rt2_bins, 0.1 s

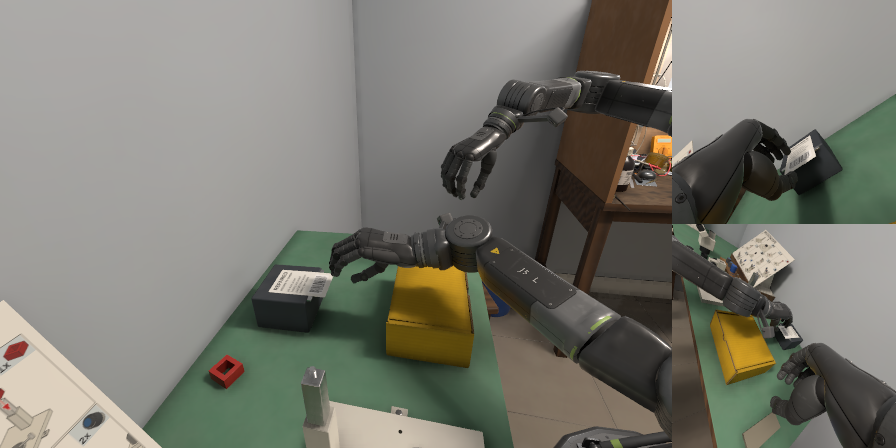R 488 -226 194, 15 10 -98, 80 58 18, 26, tips 15 26 124, 21 66 125, 4 67 125, -13 68 122, -27 70 109. L 721 -31 112, 65 -2 -76, -76 3 -65, 25, tips 15 -27 124, 21 -67 125, 4 -67 125, -12 -68 122, -28 -70 110. Base. Camera 618 483 471, 20 -87 -44, -98 -19 -7

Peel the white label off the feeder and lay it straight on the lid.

0 128 128 128 128 128 128 192 127 124 129 128 131 128 128 128 129 128 128 128 128 128 128 128 128 128 128 128 128 187 128 128 128 128 128 128 128 128 128 128 128 128 128 128 128 128 128 128
